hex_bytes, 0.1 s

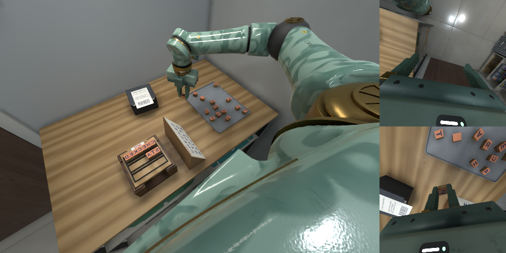R -26 446 468, 0 100 1, 94 0 -35, 21. L -520 211 -171, 0 100 0, -76 0 -65, 110. Base. Head -40 56. Camera 559, 0 83 56, 100 0 0

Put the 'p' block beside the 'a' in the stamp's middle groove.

7057B57868047FC5EDFFF800800800800800800000800800800800800
